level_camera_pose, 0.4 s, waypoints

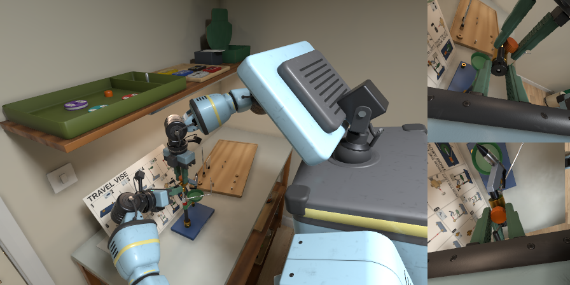R -137 521 684, 0 100 -1, 81 -1 -59, 22. L -156 545 651, 55 33 77, 83 -34 -45, 24. Base. Camera 782, -2 48 88, 100 4 0
R466630421500600499581499441022 L461636413555533577583466455024 B500500500

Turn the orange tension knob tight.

R466630421501600500575499433000 L461636413556532577582466454000
